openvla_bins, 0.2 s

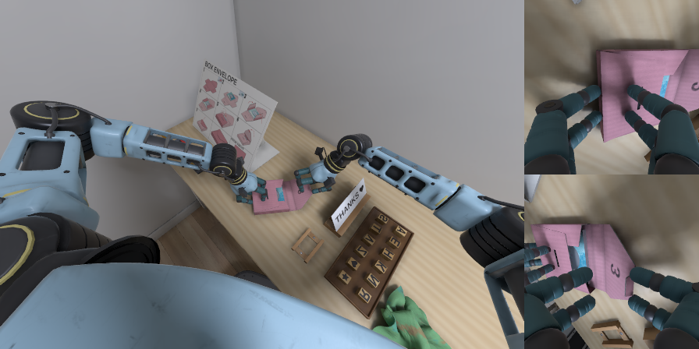R 148 48 621, -43 55 72, 90 17 41, 36, tips 19 -26 111, 19 26 110, -19 26 111, -19 -26 111. L -24 75 628, 34 51 79, 94 -27 -22, 30, tips 19 26 131, 19 -20 130, -19 -20 130, -19 25 131. Base. Camera 586, 0 -57 -82

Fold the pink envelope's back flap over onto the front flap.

131 138 143 126 124 131 85 128 128 128 128 128 128 128 128 128 128 128 128 128 128 128 128 128 128 60 128 128 128 128 128 128 128 128 128 128 128 128 128 128 128
